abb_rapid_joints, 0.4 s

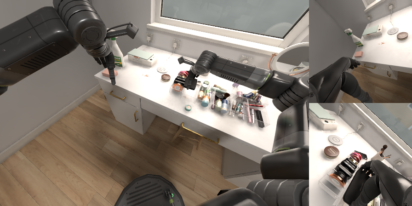R joints 104 64 -97 96 53 -71 75, 597 -412 101, 7 0 -100, 83 -56 6, 96, tips 16 -23 118, 21 96 125, 3 94 124, -13 92 122, -27 92 108. L joints 107 19 -73 94 62 -98 69, 557 18 249, 0 0 -100, -100 0 0, 96, tips 15 12 123, 21 -106 124, 4 -106 125, -13 -107 122, -28 -104 102. Torso joints 179. Camera 158 -27 505, 60 -22 -77, -29 -96 5
T_ROB_R: MoveAbsJ [103.6,63.7,-96.7,95.9,53.4,-70.7,74.6], vmax, fine, tool0;
T_ROB_R: g_MoveTo 96.0;
T_ROB_R: Set_thumb [16.1,-22.8,118.1];
T_ROB_R: Set_index [21.4,96.0,125.4];
T_ROB_R: Set_middle [3.0,93.7,124.3];
T_ROB_R: Set_ring [-13.1,91.9,122.5];
T_ROB_R: Set_little [-27.0,91.9,107.8];
T_ROB_L: MoveAbsJ [106.9,18.6,-72.7,94.0,62.2,-98.1,69.1], vmax, fine, tool0;
T_ROB_L: g_MoveTo 96.0;
T_ROB_L: Set_thumb [15.1,12.0,123.1];
T_ROB_L: Set_index [21.1,-105.7,124.2];
T_ROB_L: Set_middle [4.0,-106.2,125.3];
T_ROB_L: Set_ring [-12.5,-106.9,121.5];
T_ROB_L: Set_little [-28.1,-104.4,102.2];
Set_torso [178.7];

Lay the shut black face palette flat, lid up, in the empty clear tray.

T_ROB_R: MoveAbsJ [100.4,65.6,-97.3,95.6,51.0,-68.1,76.7], vmax, fine, tool0;
T_ROB_R: g_MoveTo 88.2;
T_ROB_R: Set_thumb [14.5,-17.8,119.9];
T_ROB_R: Set_index [21.5,92.5,126.0];
T_ROB_R: Set_middle [3.5,89.2,124.3];
T_ROB_R: Set_ring [-12.7,87.7,122.6];
T_ROB_R: Set_little [-26.9,91.9,107.9];
T_ROB_L: MoveAbsJ [106.6,18.7,-72.8,94.0,62.1,-97.8,69.1], vmax, fine, tool0;
Set_torso [180.7];
